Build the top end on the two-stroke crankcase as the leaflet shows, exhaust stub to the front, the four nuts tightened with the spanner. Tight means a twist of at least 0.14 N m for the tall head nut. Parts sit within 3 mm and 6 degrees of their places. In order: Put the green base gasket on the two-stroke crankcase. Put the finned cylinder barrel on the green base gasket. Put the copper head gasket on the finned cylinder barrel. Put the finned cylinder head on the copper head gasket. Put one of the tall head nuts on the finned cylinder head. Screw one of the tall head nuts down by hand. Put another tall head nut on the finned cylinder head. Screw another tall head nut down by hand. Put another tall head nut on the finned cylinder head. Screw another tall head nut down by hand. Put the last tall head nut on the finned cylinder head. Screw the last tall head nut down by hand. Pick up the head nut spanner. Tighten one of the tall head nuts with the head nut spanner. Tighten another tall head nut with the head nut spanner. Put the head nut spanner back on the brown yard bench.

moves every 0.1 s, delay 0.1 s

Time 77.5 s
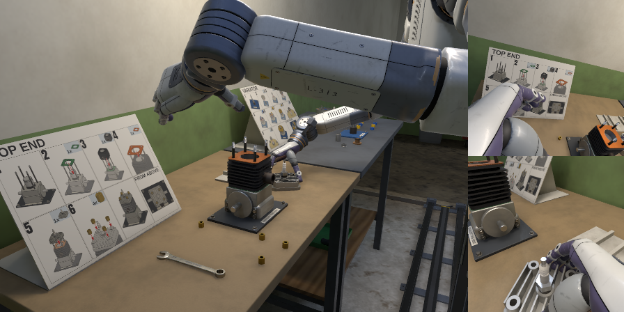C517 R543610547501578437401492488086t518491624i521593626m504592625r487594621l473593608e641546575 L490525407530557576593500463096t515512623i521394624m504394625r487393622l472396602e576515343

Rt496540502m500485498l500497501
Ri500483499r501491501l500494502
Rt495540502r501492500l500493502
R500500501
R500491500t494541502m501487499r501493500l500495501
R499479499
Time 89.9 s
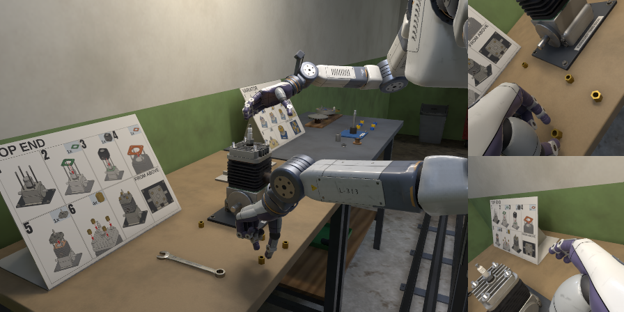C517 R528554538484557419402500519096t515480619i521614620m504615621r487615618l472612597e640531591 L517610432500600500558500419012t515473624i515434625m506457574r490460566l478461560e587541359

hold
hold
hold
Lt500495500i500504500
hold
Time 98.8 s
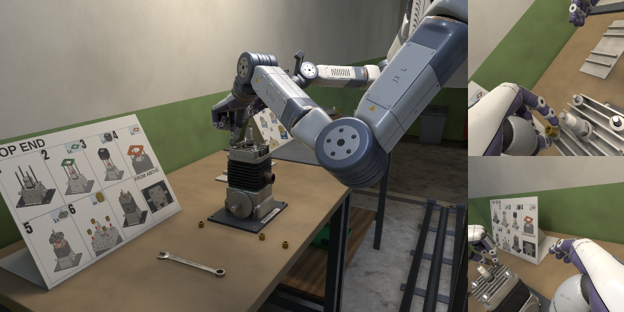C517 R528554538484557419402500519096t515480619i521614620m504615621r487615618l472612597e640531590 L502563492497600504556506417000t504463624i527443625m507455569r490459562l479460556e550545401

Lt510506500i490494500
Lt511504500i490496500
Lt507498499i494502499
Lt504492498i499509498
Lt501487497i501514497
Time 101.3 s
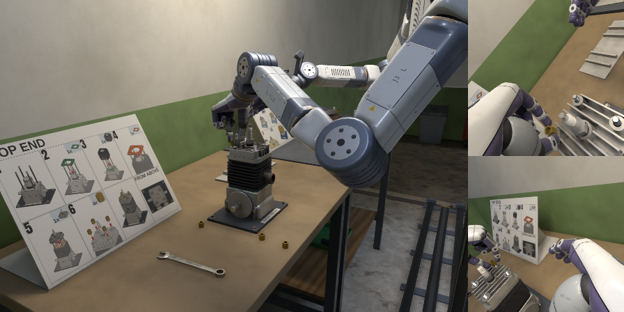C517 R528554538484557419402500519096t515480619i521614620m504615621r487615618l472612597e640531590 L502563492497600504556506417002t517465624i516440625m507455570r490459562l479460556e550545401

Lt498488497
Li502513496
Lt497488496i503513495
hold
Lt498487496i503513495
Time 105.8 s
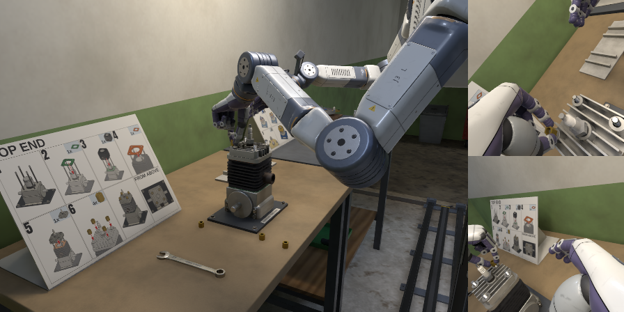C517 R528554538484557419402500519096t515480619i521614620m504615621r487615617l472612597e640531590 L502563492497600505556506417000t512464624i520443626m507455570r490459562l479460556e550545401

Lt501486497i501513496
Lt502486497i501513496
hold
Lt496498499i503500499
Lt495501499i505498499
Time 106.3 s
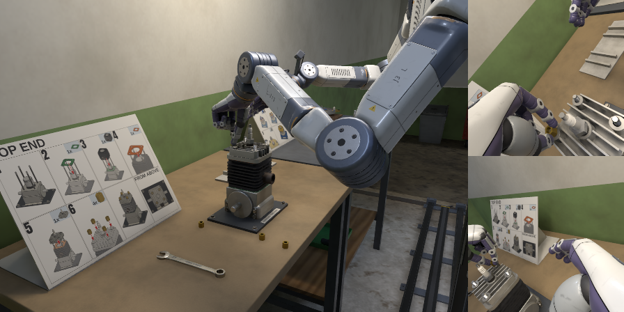C517 R528554538484557419402500519096t515480619i521614620m504615621r487615618l472612597e640531590 L502563492497600504556506417000t507462624i524445626m507455570r490459562l479460556e550545401

Lt497502500i504497500
Lt502505500i499495500
Lt508506500i492494500
Lt512505500i489495500
Lt510502500i491498500
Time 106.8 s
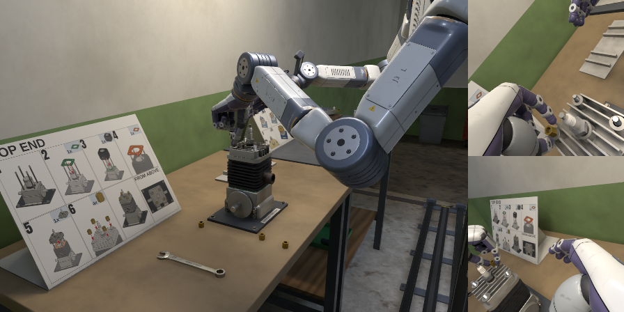C517 R528554538484557419402500519096t515480619i521614620m504615621r487615618l472612597e640531590 L502563492497600504556506417006t512468624i520438625m507455570r490459562l479460556e550545401

Lt506496499i496504499
Lt502489498i500511498
Lt501486497i502514497
Lt498488497i502513497
hold
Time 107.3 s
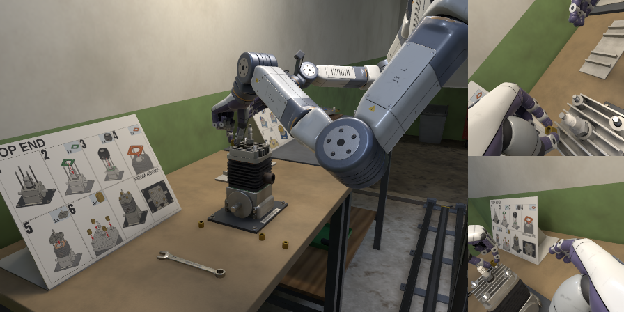C517 R528554538484557419402500519096t515480619i521614620m504615621r487615618l472612597e640531590 L502563492497600504556506417001t517464624i516441626m507455570r490459562l479460556e550545401

Lt497488496
Li503513495
Lt498487496
Lt499486497i504513496
hold
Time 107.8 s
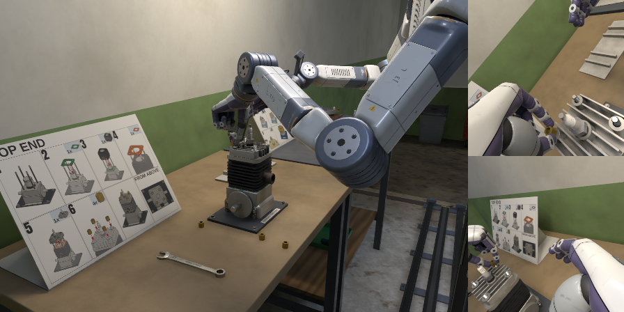C517 R528554538484557419402500519096t515480619i521614620m504615621r487615618l472612597e640531590 L502563493497600504556506417000t512464624i520443625m507455570r490459562l479460556e550545401

Lt501485497i502513496
hold
Lt497498500i502501500
Lt495501499i503498500
Li504497500
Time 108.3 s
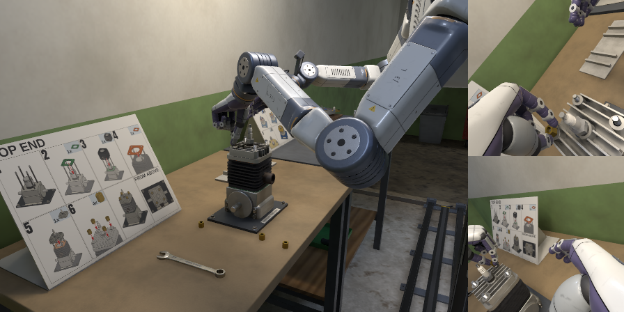C517 R528554538484557419402500519096t515480619i521614620m504615621r487615618l472612597e640531590 L502563492497600504556506417000t506462624i525444626m507455570r490459562l479460556e550545401

Lt500503500i501496500
Lt506506500i495494500
Lt511506500i490495500
Lt511504500i489496500
Lt507499499i494502499
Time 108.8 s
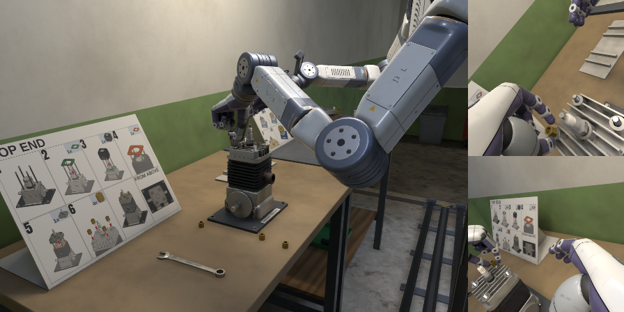C517 R528554538484557419402500519096t515480619i521614620m504615621r487615618l472612597e640531590 L502563492497600504556506417007t514468624i518437626m507455570r490459562l479460556e550545401

Lt503492498i498509498
Lt501487497i501514497
Lt498487497i502513497
hold
Li503512496
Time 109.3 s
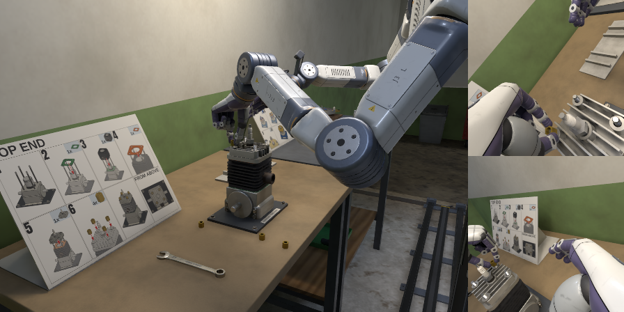C517 R528554538484557419402500519096t515480619i521614620m504615621r487615617l472612597e640531590 L502563492497600505556506417001t515465624i516441626m507455570r490459562l479460556e550545401

Lt498488497i503513496
Lt499487496i503513495
Li503513496
Lt500486497
Lt501485497i502513496
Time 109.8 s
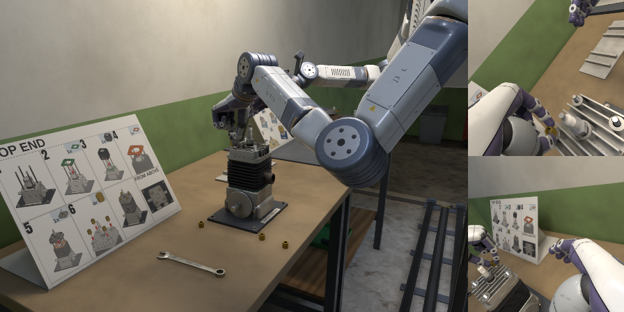C517 R528554538484557419402500519096t515480619i521614620m504615621r487615618l472612597e640531590 L502563492497600504556506417000t511464624i521443626m507455570r490459562l479460556e550545401

hold
Lt497497500i502502500
Lt496500500i503499500
Lt495501499i504498499
Lt498502499i502497499
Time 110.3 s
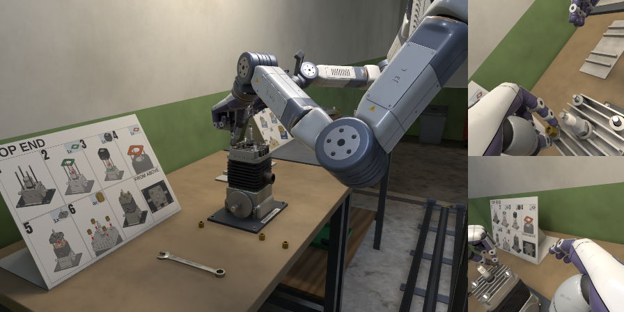C517 R528554538484557419402500519096t515480619i521614620m504615621r487615618l472612597e640531590 L502563492497600504556505417000t505462624i526444625m507455570r490459562l479460556e550545401

Lt503505500i497495500
Lt510506500i492494500
Lt512505500i489495500
Lt509501500i492499500
Lt505495499i497506499
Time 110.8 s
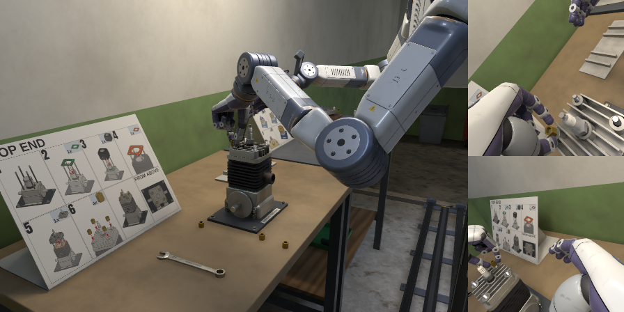C517 R528554538484557419402500519096t515480619i521614620m504615621r487615618l472612597e640531590 L502563492497600504556506417007t515468624i516437625m507455570r490459562l479460556e550545401

Lt502488498i501512498
Lt501486497i502514497
Lt498488497i502513497
L500501500i502513496
Lt498488496i503513495
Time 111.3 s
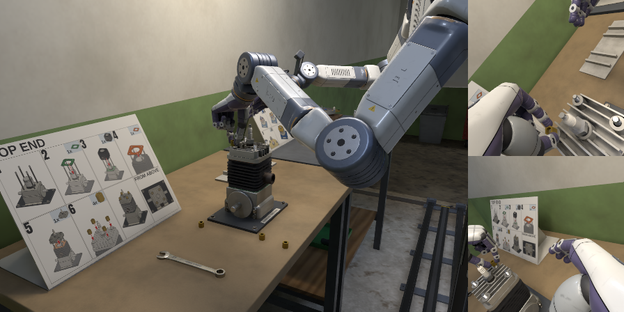C517 R528554538484557419402500519096t515480619i521614620m504615621r487615617l472612597e640531590 L502563492497600505556506417001t515465624i516441626m507455570r490459562l479460556e550545401

Lt498487496
Li503513495
Lt500486496i503513496
Lt500485496
Lt501485497i501513496
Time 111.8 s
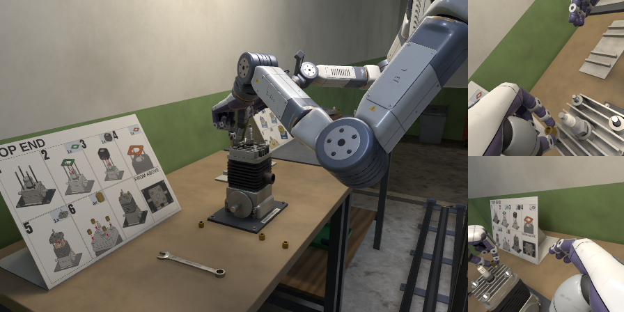C517 R528554538484557419402500519096t515480619i521614620m504615621r487615618l472612597e640531590 L502563492497600504556506417000t510463624i522444626m507455570r490459562l479460556e550545401

hold
Lt497498500i503501500
Lt496501500i505498500
Lt497502500i504497500
Lt501504500i499495500
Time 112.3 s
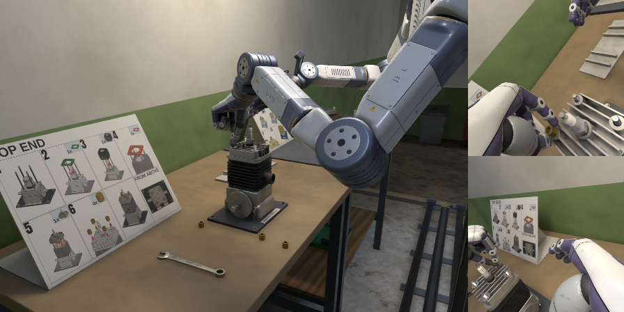C517 R528554538484557419402500519096t515480619i521614620m504615621r487615617l472612597e640531590 L502563492497600504556505417000t505463624i527444625m507455570r490459562l479460556e550545401

Lt506506500i493494500
Lt511506500i489495500
Lt511503499
Lt506497499i495503499
Lt502490498i499510498
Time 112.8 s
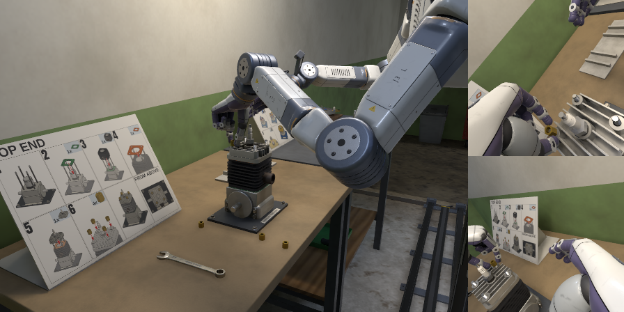C517 R528554538484557419402500519096t515480619i521614620m504615621r487615618l472612597e640531590 L502563492497600504556506417006t517468624i516438625m507455570r490459562l479460556e550545401

Lt501486497i501514497
Lt498488497i502513497
hold
Li503513496
Lt498488496
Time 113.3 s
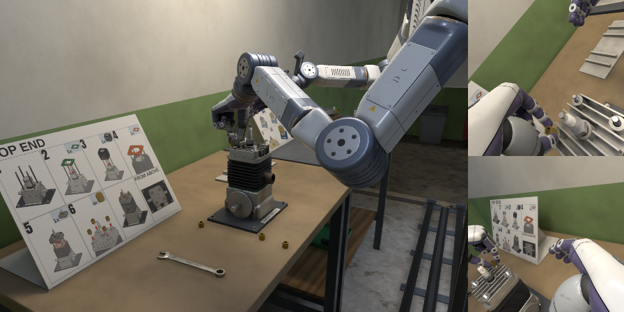C517 R528554538484557419402500519096t515480619i521614620m504615621r487615617l472612597e640531590 L502563493497600504556506417001t515465624i516442626m507455570r490459562l479460556e550545401

Lt499487496i504513495
Lt499486496
Lt500485497
Li500512496
Li500512496
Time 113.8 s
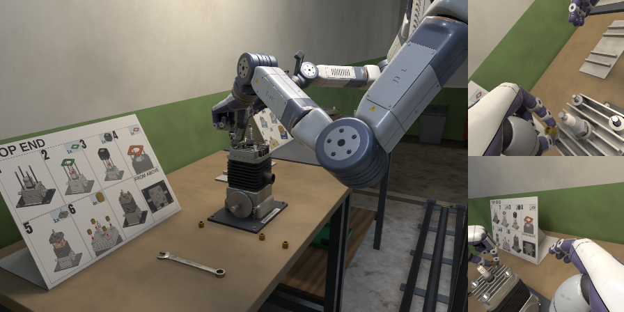C517 R528554538484557419402500519096t515480619i521614620m504615621r487615618l472612597e640531590 L502563492497600504556506417000t509463624i522444625m507455570r490459562l479460556e550545401

Lt497497499i503502500
Lt496500500i505500500
Lt495501500i504498500
Lt499503500i501496500
Lt505505500i496494500
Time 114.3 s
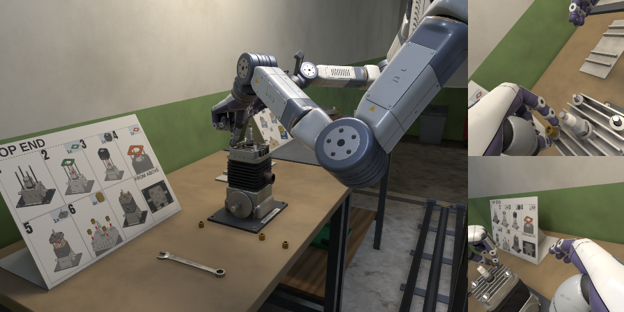C517 R528554538484557419402500519096t515480619i521614620m504615621r487615617l472612597e640531590 L502563492497600504556506417000t504463624i527443626m507455570r490459562l479460556e550545401

Lt510506500i491494500
Lt511505500i489496500
Lt508500499i493501499
Lt504493498i498508498
Lt501487497i501513497
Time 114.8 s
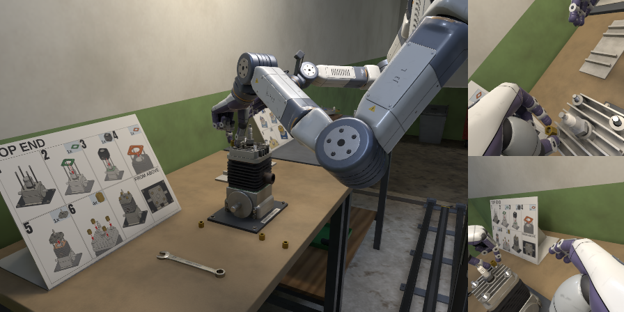C517 R528554538484557419402500519096t515480619i521614620m504615621r487615618l472612597e640531590 L502563492497600504556506417004t517467623i516439625m507455570r490459562l479460556e550545401

Lt501486497i502514497
Lt498488497
hold
Lt497488496i503513495
Lt498487496
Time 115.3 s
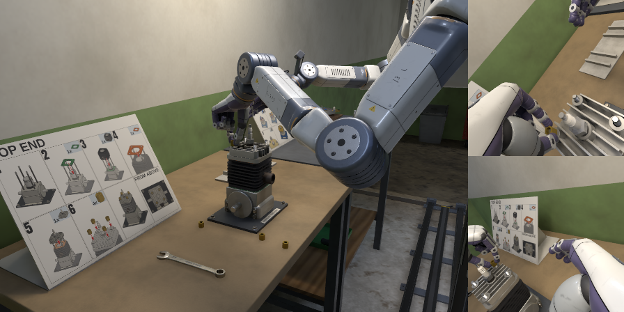C517 R528554538484557419402500519096t515480619i521614620m504615621r487615618l472612597e640531590 L502563493497600505556506417001t514465624i516442626m507455570r490459562l479460556e550545401

Lt499486496i504513495
Li503513496
Lt501485497
Li501513496
hold
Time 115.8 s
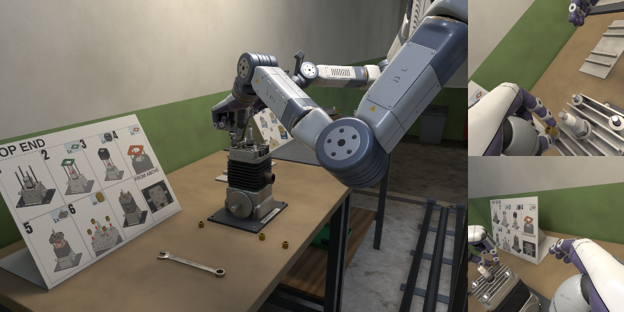C517 R528554538484557419402500519096t515480619i521614620m504615621r487615617l472612597e640531590 L502563492497600504556506417000t509463624i523444626m507455570r490459562l479460556e550545401

Lt496499500i503500500
Lt495501500i504497500
Lt497503500i503496500
Lt502505500i498495500
Lt508506500i492494500
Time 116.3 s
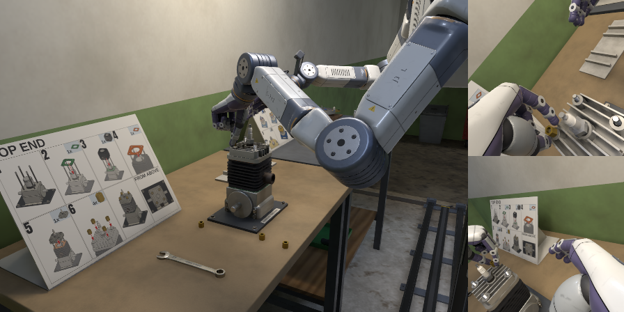C517 R528554538484557419402500519096t515480619i521614620m504615621r487615618l472612597e640531590 L502563492497600504556506417001t505464624i527442625m507455570r490459562l479460556e550545401

Lt512505500i489495500
Lt510502499i492499500
Lt506496498i496505499
Lt502489498i500511498
Lt501486497i502514497
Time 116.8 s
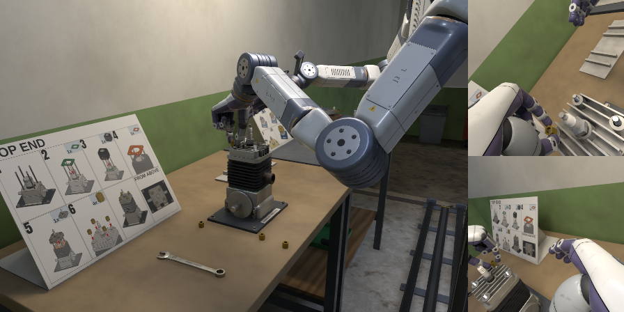C517 R528554538484557419402500519096t515480619i521614620m504615621r487615618l472612597e640531590 L502563492497600504556506417002t517465623i516441625m507455570r490459562l479460556e550545401

Lt498488497
Li502512496
Lt497488496
Li503513495
Lt498487496
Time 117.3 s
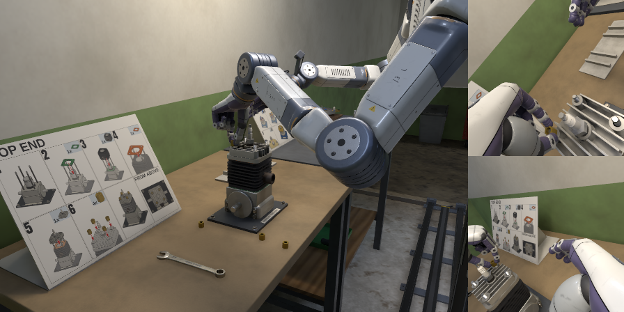C517 R528554538484557419402500519096t515480619i521614620m504615621r487615618l472612597e640531590 L502563493497600504556506417001t514464624i517442626m507455570r490459562l479460556e550545401

Lt499486497i503513496
Li502513496
Lt501485497
Li500513496
Lt497498499i503501499
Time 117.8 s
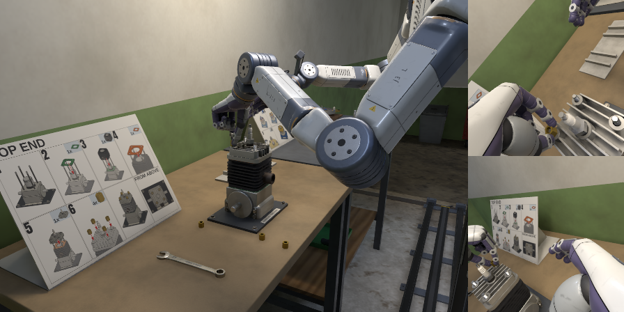C517 R528554538484557419402500519096t515480619i521614620m504615621r487615617l472612597e640531590 L502563492497600504556506417000t509462624i523444626m507455570r490459562l479460556e550545401

Lt495500499i505499499
Lt495501499i504498499
Lt499503500i500496500
Lt506506500i495494500
Lt511506500i490494500
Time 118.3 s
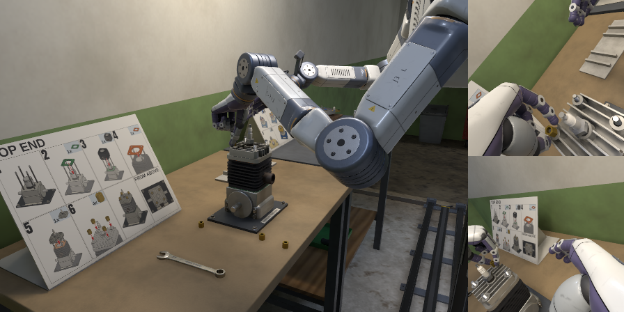C517 R528554538484557419402500519096t515480619i521614620m504615621r487615618l472612597e640531590 L502563492497600504556506417002t506465624i525441625m507455570r490459562l479460556e550545401

Lt512504500i490496500
Lt508499500i494502500
Lt503492499i498509499
Lt501486497i501514497
Lt498487497i502514497
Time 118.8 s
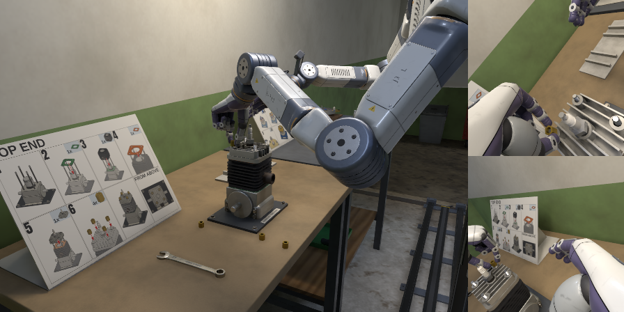C517 R528554538484557419402500519096t515480619i521614620m504615621r487615618l472612597e640531590 L502563492497600504556506417002t517465624i516441625m507455570r490459562l479460556e550545401

hold
Lt498488496i503513496
L500501500t498488496
Lt498487496i503513495
Lt499486496i503513495
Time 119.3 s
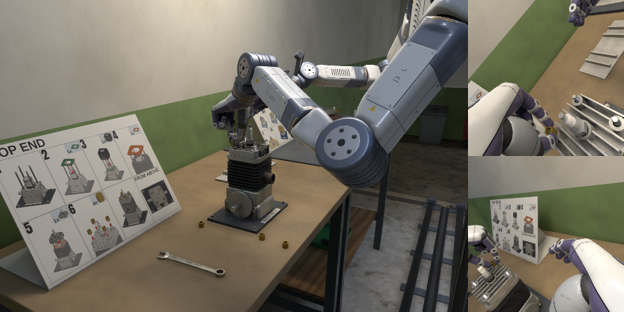C517 R528554538484557419402500519096t515480619i521614620m504615621r487615618l472612597e640531590 L502563493497600505556506417001t513465624i518442626m507455570r490459562l479460556e550545401

hold
Lt501485497i502513496
hold
Lt497497500i503502500
Lt496499500i504499500
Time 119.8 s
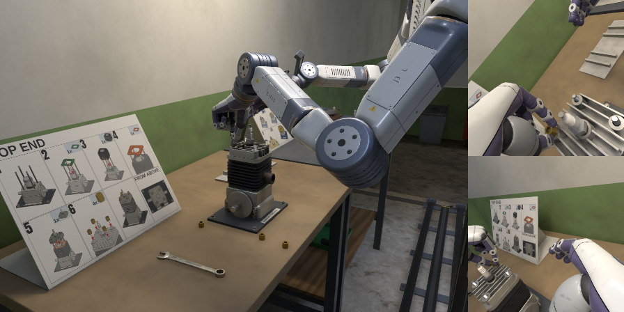C517 R528554538484557419402500519096t515480619i521614620m504615621r487615618l472612597e640531590 L502563492497600504556506417000t507462624i524445626m507455570r490459562l479460556e550545401

Lt496501499i505498499
Lt498502499i502497499
Lt503505500i497495500
Lt509506500i491494500
Lt512505500i489495500
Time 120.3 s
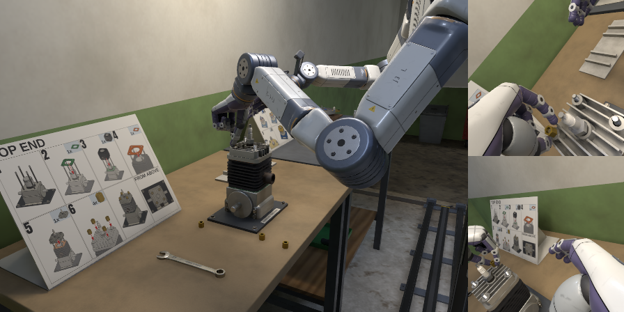C517 R528554538484557419402500519096t515480619i521614620m504615621r487615618l472612597e640531590 L502563492497600504556506417004t508466624i523439625m507455570r490459562l479460556e550545401

Lt509501500i492499500
Lt505495499i497506499
Lt502488498i501512498
Lt501486497i502514497
Lt498488497i502513497
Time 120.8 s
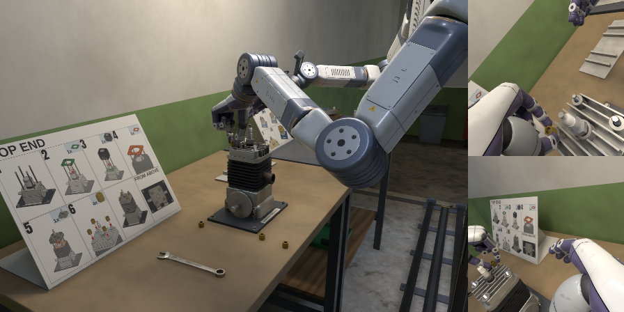C517 R528554538484557419402500519096t515480619i521614620m504615621r487615618l472612597e640531590 L502563492497600504556506417001t517465624i516441625m507455570r490459562l479460556e550545401

hold
Lt498488496i503513496
Lt498487496
Li504513495
Lt500486496
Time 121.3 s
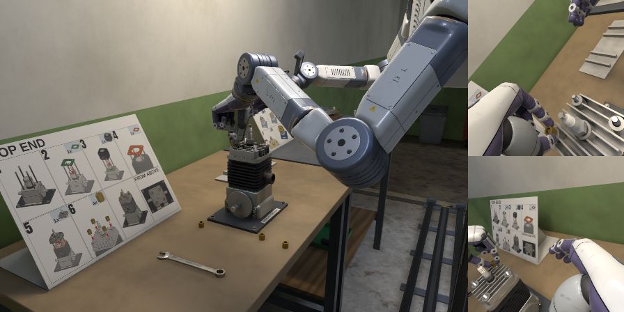C517 R528554538484557419402500519096t515480619i521614620m504615621r487615617l472612597e640531590 L502563492497600505556506417000t512464624i519442626m507455570r490459562l479460556e550545401

Lt501486497i502513496
Lt502486497
Lt503486497i499512496
Lt497498500i502500500
Lt495501500i504498500
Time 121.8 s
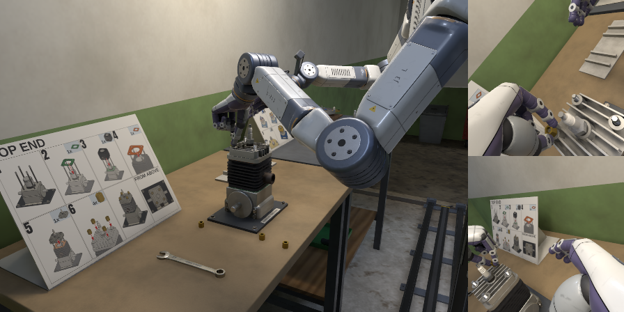C517 R528554538484557419402500519096t515480619i521614620m504615621r487615617l472612597e640531590 L502563492497600504556506417000t507462624i524445626m507455570r490459562l479460556e550545401

Li503497500
Lt501504500i500495500
Lt507506500i494494500
L500500500t512506500i490495500
Lt511503499i491498499
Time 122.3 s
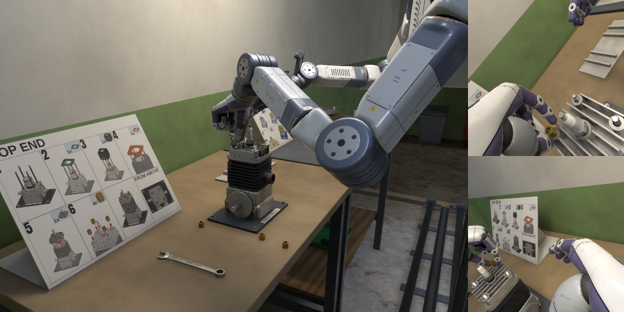C517 R528554538484557419402500519096t515480619i521614620m504615621r487615617l472612597e640531590 L502563492497600504556506417005t511468624i521438626m507455570r490459562l479460556e550545401

Lt507497499i495503499
Lt502490498i499509498
Lt500486497i501513497
Lt498488497i502513497
Lt497488497
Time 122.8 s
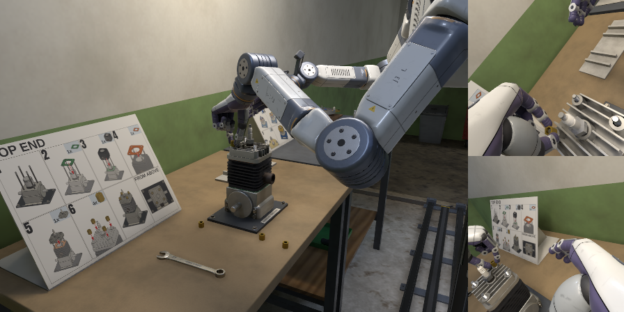C517 R528554538484557419402500519096t515480619i521614620m504615621r487615618l472612597e640531590 L502563492497600504556506417001t517465624i516441625m507455570r490459562l479460556e550545401

hold
Lt498487496i503513496
hold
Lt499486496i503513496
Lt500485496
